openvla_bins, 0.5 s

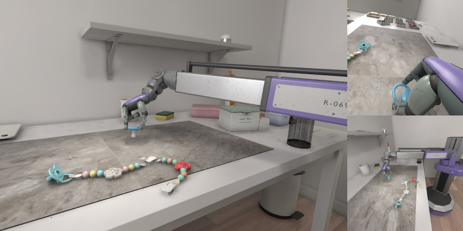R -151 39 720, 3 96 -27, -99 -1 -15, 20, tips 15 16 122, 16 68 123, 7 33 73, -8 29 67, -17 30 59. Camera 255, 2 -98 -20

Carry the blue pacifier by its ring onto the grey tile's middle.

181 122 165 135 129 128 13 128 128 128 128 128 128 128 128 128 128 128 128 128 128 128
